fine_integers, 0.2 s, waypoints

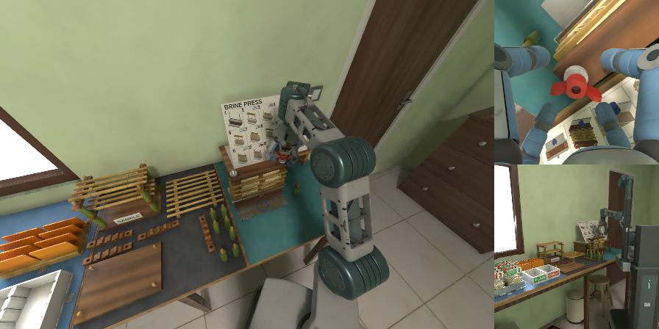R 556 281 235, 0 1 -100, 67 74 1, 78, tips 0 -51 157, 47 0 157, 0 46 157, -46 0 157. Base. Head 25 45. Camera 14 198 706, 64 30 -71, 42 -91 0
55575,28081,23532,11240,29332,126,7789,0,-5054,15663,4652,0,15693,0,4635,15744,-4618,0,15735,0,0,0,4374,7841

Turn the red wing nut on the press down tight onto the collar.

55526,28070,23510,11243,29332,126,7526,0,-4740,15748,4733,0,15684,0,4840,15715,-4801,0,15717,-3,1,3,4372,7841
